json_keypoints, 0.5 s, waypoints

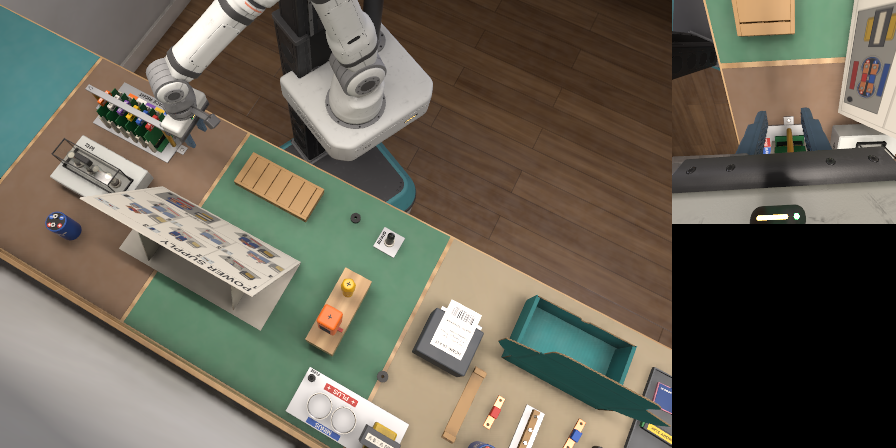R -25 -415 975, 0 -1 -100, 47 -88 1, 39. Base. Camera 647 -480 2080, -25 18 -95, 58 82 0
{"arm": {"points": [-24.9, -413.7, 1094.6, -39.0, -389.0, 974.4, -11.5, -441.0, 974.8]}, "base": [0.0, 0.0, 0.000]}

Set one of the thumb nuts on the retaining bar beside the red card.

{"arm": {"points": [140.6, -328.2, 1093.9, 126.5, -303.4, 973.7, 156.4, -354.1, 974.2]}, "base": [0.2, 0.0, 0.000]}
